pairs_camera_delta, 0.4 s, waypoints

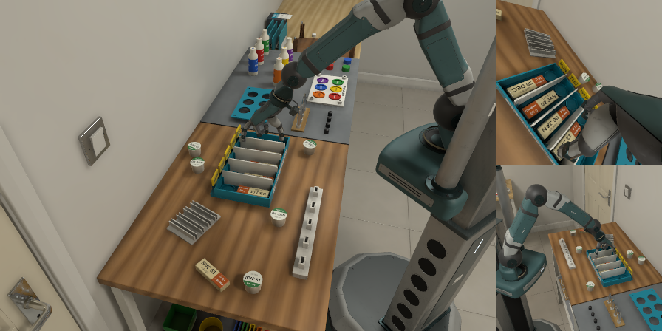R 63 -86 1222, 21 72 66, -97 10 21, 67, tips 16 3 124, 21 42 64, 4 127 120. Base. Camera 866, -1 -76 -65

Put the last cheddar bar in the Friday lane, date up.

position x=-59 y=+91 z=-115 rotation rx=-2.3 ry=-13.4 rz=-0.6 grip=+1 thumb thumb_x=+0 thumb_y=+0 thumb_z=+0 index index_x=+0 index_y=-1 index_z=+1 middle middle_x=+0 middle_y=+0 middle_z=+0
